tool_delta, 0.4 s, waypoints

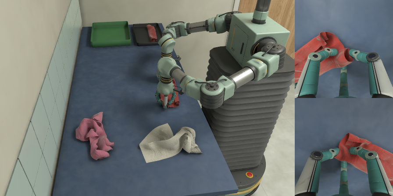R 108 860 1318, 0 100 -1, -3 -1 -100, 30, tips 0 -21 147, 20 12 146, -21 12 146. L 93 858 1073, 0 100 1, -4 1 -100, 33, tips 0 23 146, 23 -13 146, -20 -12 146. Base. Camera 874, 0 61 80, 100 0 0

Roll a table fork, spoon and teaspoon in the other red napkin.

R500500500500500500486t500508500i494496500m506496500 L500500501500500500488t500493500i496503500m506504500 B500500500
